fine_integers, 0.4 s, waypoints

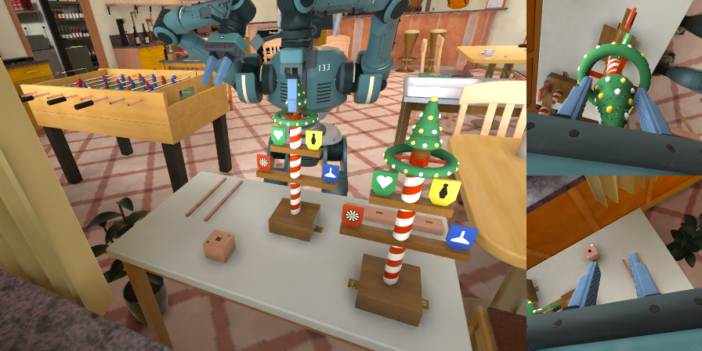R 412 -225 406, 56 -31 -77, -49 -87 0, 40. L 476 0 365, 0 0 -100, -100 8 0, 58. Base. Camera 1142 64 550, -85 -19 -49, -19 98 -5
41154,-22505,40591,27105,-7066,9837,3956,47636,50,36546,21325,-23065,61,5794,0,0,0

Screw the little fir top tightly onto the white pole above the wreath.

41146,-22535,40600,27108,-7071,9837,3956,47616,19,36609,22238,-22215,84,4494,3,9,1
